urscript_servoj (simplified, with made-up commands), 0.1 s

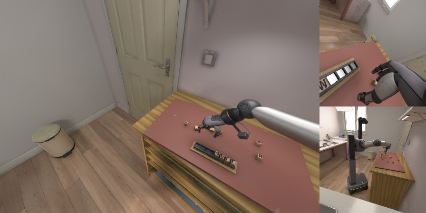R joints 152 64 24 105 -41 -53 -53, 459 -226 935, -1 -3 -100, 42 91 -3, 39, tips 13 4 104, 13 75 105, 5 37 62, -8 33 55. Torso joints 691. Base. Head 0 40. Camera 135 -3 1373, 76 0 -64, 0 -100 0
servoj([2.6455, 1.1162, 0.4110, 1.8285, -0.7227, -0.9190, -0.9287])
rq_move(131)
set_thumb([0.013, 0.004, 0.104])
set_index([0.013, 0.075, 0.105])
set_middle([0.005, 0.037, 0.062])
set_ring([-0.008, 0.033, 0.055])
set_torso([0.691])
set_base([0.000, 0.000, 0.0000])
set_head([-0.0004, 0.6995])

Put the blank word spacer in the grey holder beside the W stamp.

servoj([2.7601, 0.9010, 0.2057, 1.9275, -0.8358, -0.5388, -0.3249])
rq_move(132)
set_middle([0.005, 0.037, 0.061])
set_ring([-0.008, 0.034, 0.054])
set_head([0.0012, 0.6997])
